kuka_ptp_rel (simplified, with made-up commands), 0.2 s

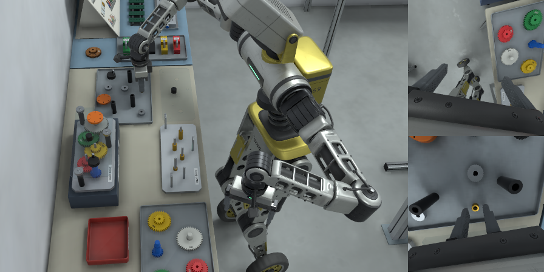R joints 94 75 -119 104 -95 65 41, 382 -392 886, 0 0 -100, -19 -98 0, 28. L joints 141 95 -121 124 -82 108 -98, 297 394 1092, 0 0 -100, 77 -64 0, 110. Torso joints 466. Base. Camera 726 1016 2261, -27 -60 -76, -93 36 5

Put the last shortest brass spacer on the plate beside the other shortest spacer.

R: PTP_REL {A1 -0.89, A2 -0.46, A3 -0.22, A4 -0.43, A5 -0.30, A6 -1.05, A7 0.15}
R: GRIP(31.8)
